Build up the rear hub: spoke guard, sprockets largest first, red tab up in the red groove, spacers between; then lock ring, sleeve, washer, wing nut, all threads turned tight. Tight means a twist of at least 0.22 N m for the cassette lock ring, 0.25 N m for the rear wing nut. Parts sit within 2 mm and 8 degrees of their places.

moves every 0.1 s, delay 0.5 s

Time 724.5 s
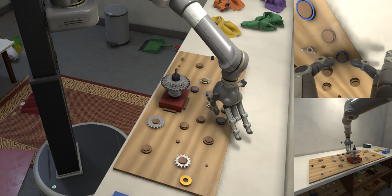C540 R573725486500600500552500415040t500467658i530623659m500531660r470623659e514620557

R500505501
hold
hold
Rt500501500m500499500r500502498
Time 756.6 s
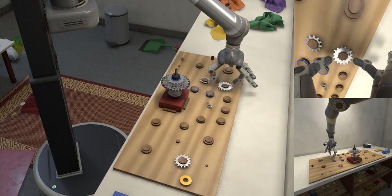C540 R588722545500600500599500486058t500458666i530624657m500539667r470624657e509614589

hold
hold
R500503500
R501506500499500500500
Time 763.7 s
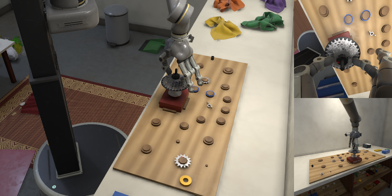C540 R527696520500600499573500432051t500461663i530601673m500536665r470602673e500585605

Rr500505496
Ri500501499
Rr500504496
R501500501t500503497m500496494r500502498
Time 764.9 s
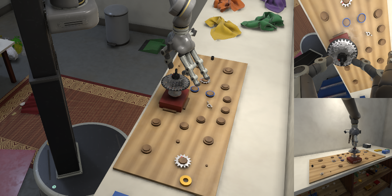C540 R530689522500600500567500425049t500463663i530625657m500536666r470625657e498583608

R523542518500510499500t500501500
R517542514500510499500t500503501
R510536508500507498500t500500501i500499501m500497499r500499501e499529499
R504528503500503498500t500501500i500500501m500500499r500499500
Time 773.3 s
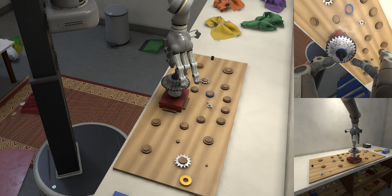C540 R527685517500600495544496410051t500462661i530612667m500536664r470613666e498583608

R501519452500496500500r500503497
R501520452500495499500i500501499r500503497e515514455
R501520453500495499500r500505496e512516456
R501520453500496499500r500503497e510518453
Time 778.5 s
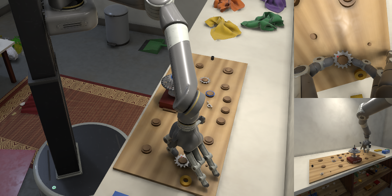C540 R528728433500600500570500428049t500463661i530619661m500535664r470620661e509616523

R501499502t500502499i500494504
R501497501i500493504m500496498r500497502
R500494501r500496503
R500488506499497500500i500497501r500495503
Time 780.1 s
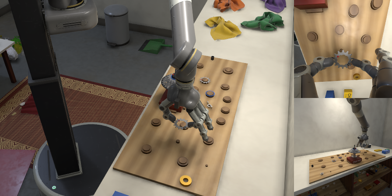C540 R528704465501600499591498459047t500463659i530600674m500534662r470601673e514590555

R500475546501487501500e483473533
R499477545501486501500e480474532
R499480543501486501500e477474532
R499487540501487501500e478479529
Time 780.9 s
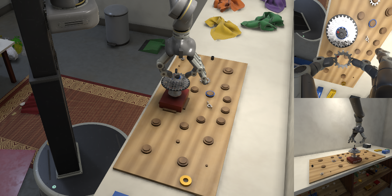C540 R527681506501600499600499500047t500463659i530600674m500534662r470600674e500564589

R500526503e508512498
R499519502e506509498
R500509502500500500500e502504499
hold
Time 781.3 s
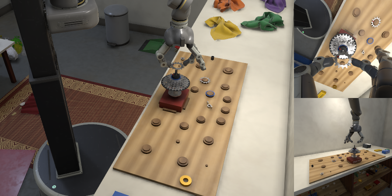C540 R527684519500600499598500521047t500464659i530600674m500534662r470600674e496562596

hold
hold
hold
R500501500
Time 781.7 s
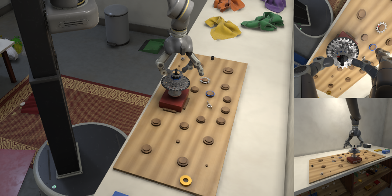C540 R527692520500600500597500524047t500464659i530600674m500534662r470600674e499566596

R500501499
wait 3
R499502500503499500500
R498502500505497500500
R499502499
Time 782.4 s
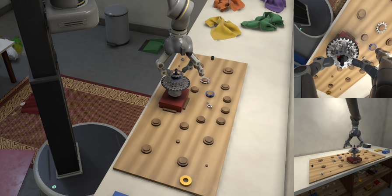C540 R527692520501600500597499524047t500464659i530600674m500534662r470600674e499566595

R500503500
R500504502501500500500
R501505502
R501506500
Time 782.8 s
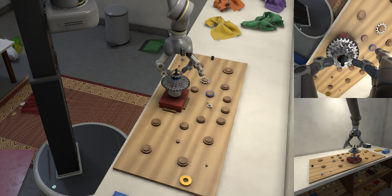C540 R527692520500600504596499527047t500464659i530600674m500534662r470600674e500565592

R500506500
R500504501
hold
hold
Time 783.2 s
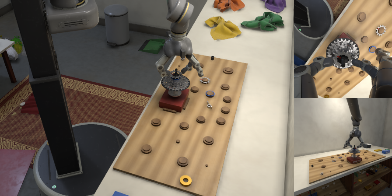C540 R527694520500600506596498527047t500464659i530600674m500534662r470600674e500565590

R500503501
R500505501
hold
hold
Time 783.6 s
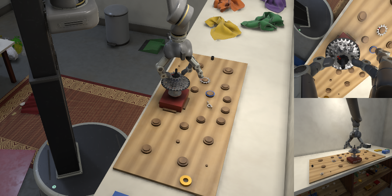C540 R527695520500600506596498527047t500464659i530600674m500534662r470600674e501566590

hold
Rt500502500i500502499m500497499r500502499
R500500501t500500502i500512493m500500502r500512493
R500498501t500496506i500521486m500505506r500516490
R500495501t500495506i500521485m500506506r500516489
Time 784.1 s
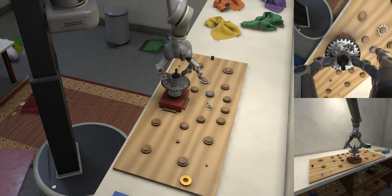C540 R527696520501600506596498527047t500464659i530600674m500534662r470600674e501566590

R500490500t500495505i500514489m500506505r500514489
R500486500i500507494m500502502r500510492
R500491500t500498501
Rt500500499
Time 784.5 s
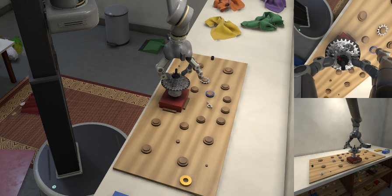C540 R527696520501600506596498527047t500463660i530606671m500534663r470606671e501566590

Rt500501499r500502499
R500501500t500500499
R500498500t500502497m500496494
R503486501499502500500t500505493m500495493e494494507
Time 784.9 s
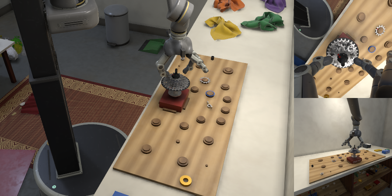C540 R527691520501600506596498527059t500458667i530624658m500540669r470622659e499562590

R506474502499503500500m500496492e489488511
R512473505499504500500t500503495m500496496
R520479506499504500500t500501497m500496498
R530490507499504501500
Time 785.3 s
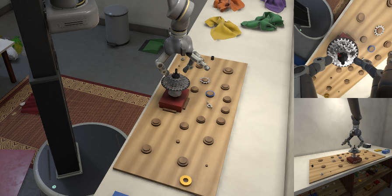C540 R527690520500600506596498527059t500458666i530624657m500540669r470625656e499562590

R537500510499504501500t500501500
R541510511499504500500t500503501e510524505
R543518512499504500500t500500502m500499500e513529503
R541526511499504500500t500501501i500498502m500496499r500498501e515533500
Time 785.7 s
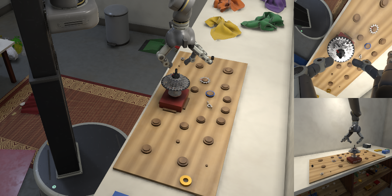C540 R531680521501600504598498522047t500463659i530624657m500534660r470625657e495558595

R538532510500504499500t500501500i500501500m500499500r500499500e515535498
R531538508500504499500t500500499i500499500m500498499e513536497
R525543507499504499500t500502498i500497503m500496498r500497503e511536497
R519546505499504499500t500498500i500500499m500501500r500502499e510537496
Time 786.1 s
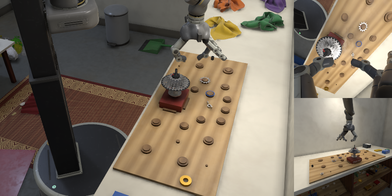C540 R547681525500600502599500516044t500465658i530624657m500531660r470625657e499568596

R514548503499504498500t500502500i500505496m500502501e508536496
R508548502499504498500i500505496e506533496
R504544501499504499500e504530496
R502536501
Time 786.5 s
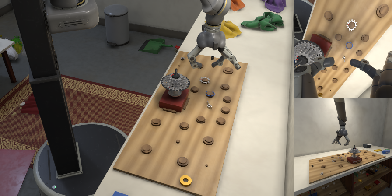C540 R563695529499600502600501509041t500465658i530623659m500529660r470623657e506585595

R501526500
R500513500
R499505500
R500501501500501499500
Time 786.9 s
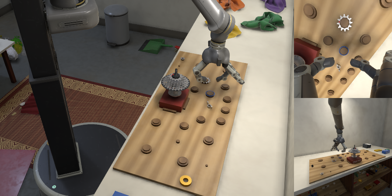C540 R568715531499600500600501503041t500466658i530623658m500530660r470625657e509601592

R500501500
R500502500
R500507500
R500511500
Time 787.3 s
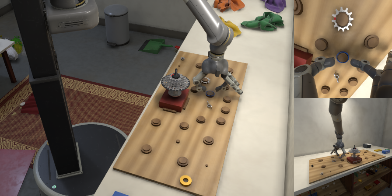C540 R569724531499600500600501502040t500467658i530625657m500530660r470625657e509605591

R500511500e500510500
R500508500e500507500
hold
R500502500
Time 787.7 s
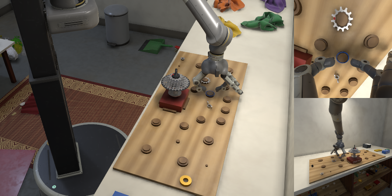C540 R569725531500600500600500501040t500467658i530625657m500530660r470625657e509605591

R500502500
hold
Rt500505500m500496500
Rt500506500m500495500
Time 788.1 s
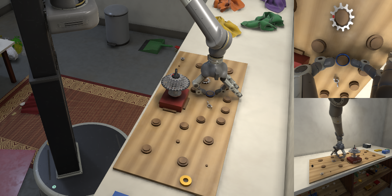C540 R569728531500600500600500501040t500467658i530625657m500530660r470625657e509608590

Rm500495500
Rt500499500m500499500
Rt500500499i500498502m500496498r500498501
Rt500501498i500495504m500495497r500496504
Rt500503499i500493506m500495498r500494505
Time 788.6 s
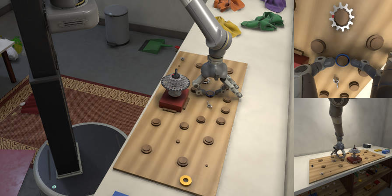C540 R569729530500600500600500501037t500468658i530625657m500529660r470625657e509608590

Ri500494505r500492506
R500500501i500493506r500492506
R500499501r500493505
R500498500t500503499i500496503m500495499r500493505
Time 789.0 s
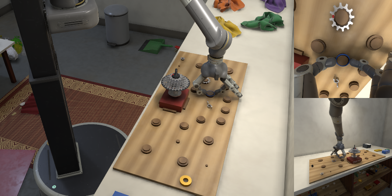C540 R569729530500600500600500501034t500470658i530624657m500527660r470624658e509608590

R500495500i500500499
R500491500
R500482500
R498473500
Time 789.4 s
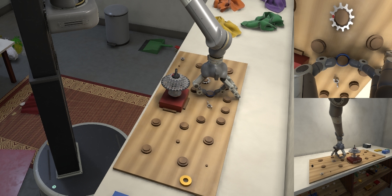C540 R569728531500600500600500501033t500470658i530617664m500526659r470615664e509608591

R493464499e495473509
R488458498e493470511
R481456495e492465509
R475459494e490462508
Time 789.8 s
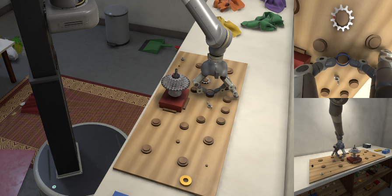C540 R568725530500600500600500501032t500470658i530611668m500526660r470610668e509604591

R470463492e488463508
R466466491e488466506
R463469491e487468505
R461473490e487469503
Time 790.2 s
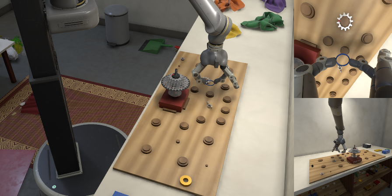C540 R564708530501600500600499501032t500470658i530610669m500526660r470609669e506590596

R461476490e487472502
R463482491e489476501
R468492492e493484499
R475503493t500505499i500504497m500494498r500497502e498494498
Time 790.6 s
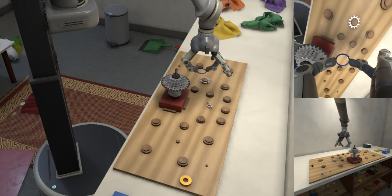C540 R551691526501600500600499501032t500470658i530610669m500526660r470609669e500574599

R483515495t500505498i500503498m500493497r500495503
R489524497i500501499m500492497r500494504
R495526499t500506498i500500499m500491497r500494504
R498522500i500498501m500491496r500494503
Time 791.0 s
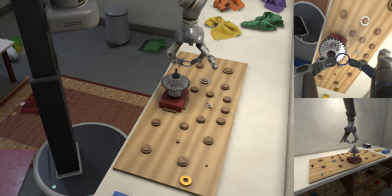C540 R534681522501600500600499501032t500471658i530610669m500526660r470609669e496564599

R500512500r500496502
R500504501
Ri500504498r500496501
hold
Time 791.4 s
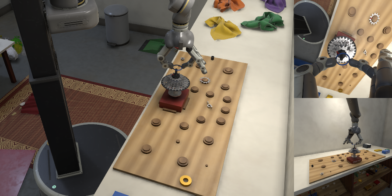C540 R527688520500600500600500501031t500471658i530610669m500526660r470605672e498567598

R500501500501500500500
R500502499505500503500r500498501
R500502498510500505500i500499500e512500474
R500502497508500504500
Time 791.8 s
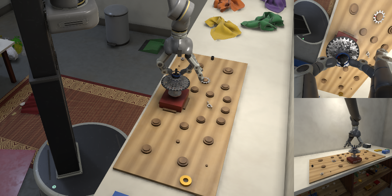C540 R527693520500600500600500501031t500471658i530604673m500526660r470600674e499569597

R500503499i500497502
R499504502i500495503
R500505502
R500507501i500498501
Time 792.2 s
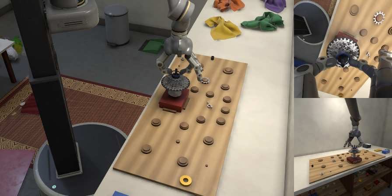C540 R527693520497600505600503501031t500471658i530608670m500526660r470596675e502569591

R500507500i500499500
R500505501t500504498m500493497r500502499
Rr500503499
Rt500503499i500501499m500494498r500507497
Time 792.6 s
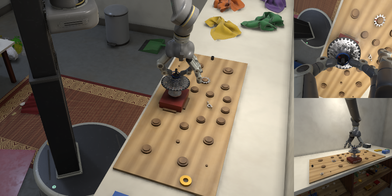C540 R527694519495599510600505501031t500472658i530604673m500526660r470595676e503570589

Ri500503498r500509496
Ri500505497r500508496
R499503501i500505497r500506496
R499504501
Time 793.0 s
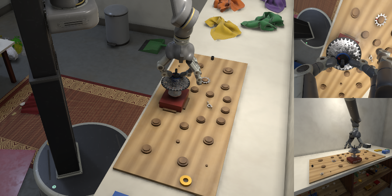C540 R527695519495599510600505501031t500472658i530602673m500526660r470595676e504571589

hold
Ri500502499r500502499
hold
hold
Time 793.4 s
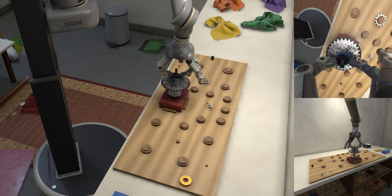C540 R527696519495599510600505501031t500472658i530605671m500526660r470604672e504571589

Rr500501500
Rt500501499m500497499
R500502501t500499500m500500501r500499500
R500501501t500498500m500502500r500499500
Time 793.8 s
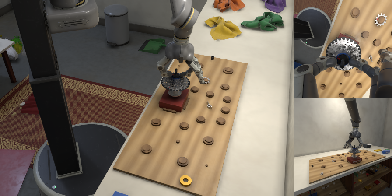C540 R527696519495599510600505501031t500471658i530609669m500526660r470608669e504571589

R500499501t500497500m500503500
R500495501t500496500m500505500
R500490500500499500500t500493500i500505497m500508500r500506496
R502480502499496500500i500510493r500511493
R504473504498493499500i500512491r500512492
R509475509498492499500i500510492r500510492e487484512
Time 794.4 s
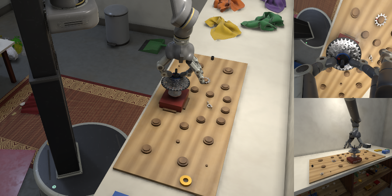C540 R527695519495599510600505501034t500470658i530609669m500527660r470608669e504571589

R513484514499492500500i500507494r500506495e490492513
R520497519499492500500i500505496r500504496e494501513
R525508523499492499500r500503497
R527518527498492499500
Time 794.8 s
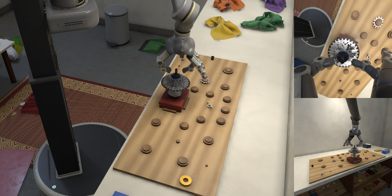C540 R528687520495600508600504507047t500464658i530617664m500534660r470618663e500564591

R530526530498491499500
R531529530499492498500e504526514
R530530529499492498500
R529530529499492498500
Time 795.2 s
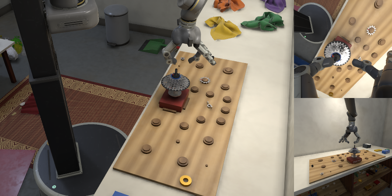C540 R536684528495600506598503519048t500463658i530625657m500535660r470623658e497564597

R529531529499492497500
R528533527499491497500
R526535525499491498500e503529507
R521538521499492498500e504530504
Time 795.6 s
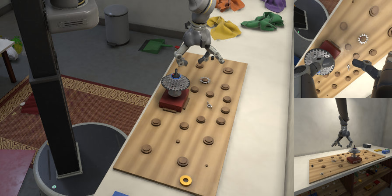C540 R549696540496600503595503532048t500463658i530625657m500535660r470624657e498575603

R516538516499493497500e504529502
R510532509500495497500
R504525503500497498500
R501514500
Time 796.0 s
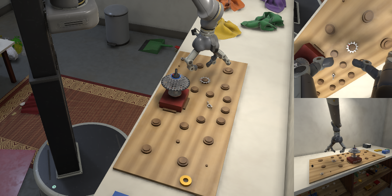C540 R561710552498600501590502544048t500463658i530625657m500535660r470624657e501587605

hold
hold
hold
R500507500
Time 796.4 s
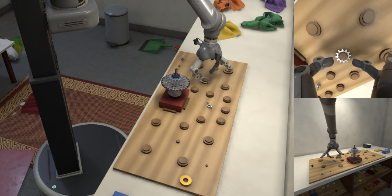C540 R566724557500600500586500551048t500463658i530625657m500535660r470624657e502598605

R500512500
R500511500
R500508500
hold
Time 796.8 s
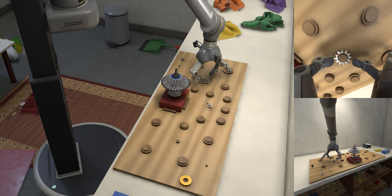C540 R566725557500600500586500551048t500463658i530625657m500535660r470624657e502598605

hold
hold
Rt500504500m500495500
hold
